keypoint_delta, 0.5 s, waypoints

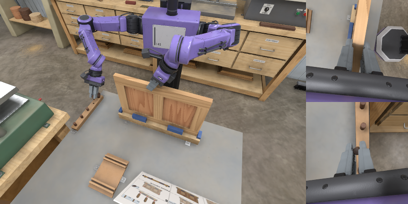R -348 657 584, -24 86 -45, -96 -15 23, 13. L -8 442 449, -44 88 17, 37 0 93, 20. Base. Camera 752, 0 78 63, 100 1 0

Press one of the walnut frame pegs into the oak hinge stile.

R599527522449442448483425426 L500501499492500483506500519 B500500500
